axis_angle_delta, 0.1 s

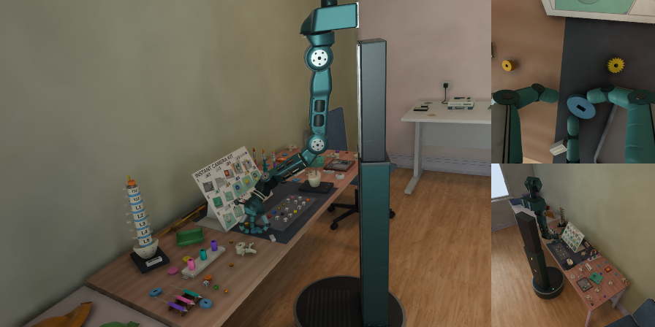R 395 117 5, 14 15 -98, -68 -70 -21, 47, tips 0 -32 137, 27 16 136, -27 16 137. Base. Camera 11 1514 841, 25 -91 -33, -97 -22 -12

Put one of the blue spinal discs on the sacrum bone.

position: 0.0 0.0 -0.2; gripper: 4.8; thumb: 0.0 0.0 0.0; index: 0.0 0.0 0.0; middle: 0.0 0.0 0.0
base: 0.0 0.0 0.0
